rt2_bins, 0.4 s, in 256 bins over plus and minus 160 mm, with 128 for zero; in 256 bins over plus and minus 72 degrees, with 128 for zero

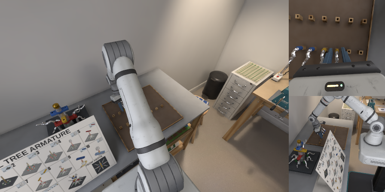R 557 -123 42, -36 -4 -93, -14 99 1, 28. Base. Camera -10 104 781, 57 -39 -72, -57 -82 0

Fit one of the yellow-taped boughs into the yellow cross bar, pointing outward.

0 128 128 128 128 128 128 226 128 128 128
